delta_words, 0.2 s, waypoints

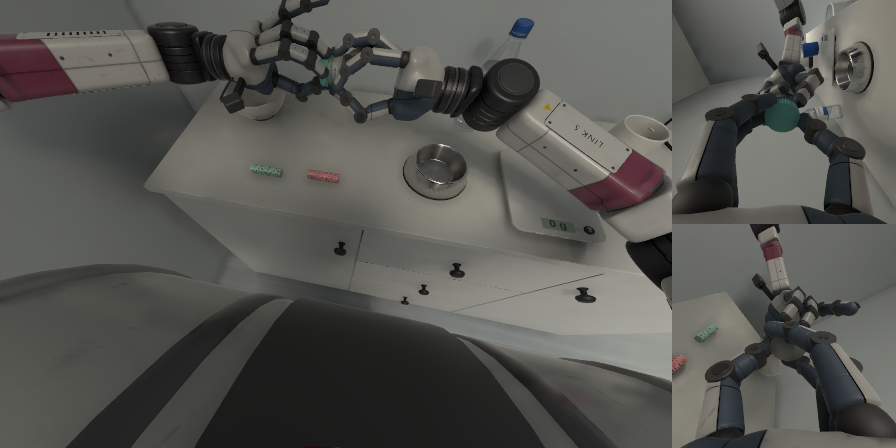R 7 198 356, -98 -4 17, 10 -91 41, 28, tips 0 -19 143, 23 -11 138, 0 27 147, -23 2 143. L -21 194 367, 98 -1 -20, 6 97 25, 32, tips 0 23 144, 23 -17 146, 0 -26 146, -23 -78 145. Camera 405, 0 89 46, 100 0 0

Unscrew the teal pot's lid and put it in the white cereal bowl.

R right 1 up 1 near 1 tipaway 0 close 15t500530483i500504503m500464485r500492496 L left 2 down 1 away 2 tipaway 1 close 15t500464480i500524488m500537484r500500500
